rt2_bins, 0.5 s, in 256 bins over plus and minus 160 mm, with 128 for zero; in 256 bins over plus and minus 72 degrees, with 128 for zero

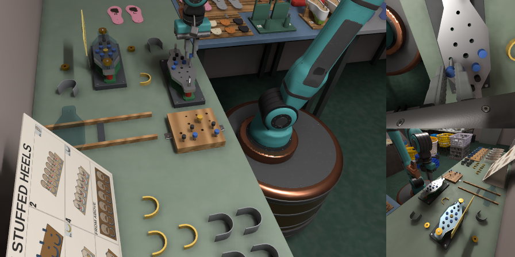R 424 -64 884, 0 0 -100, 100 6 0, 14. Camera 650 865 1512, -19 -67 -72, -98 20 7

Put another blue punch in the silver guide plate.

0 128 128 101 128 128 128 229
